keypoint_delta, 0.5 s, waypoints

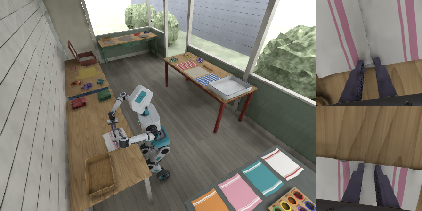R -645 1484 1329, -8 99 -11, 91 12 40, 22. L -532 1484 1079, -13 99 -2, 90 12 41, 22. Base. Camera 1506, -3 64 77, 100 5 0

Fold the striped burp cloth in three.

R549469491491503513513501523 L532470541507502503485498493 B499500500
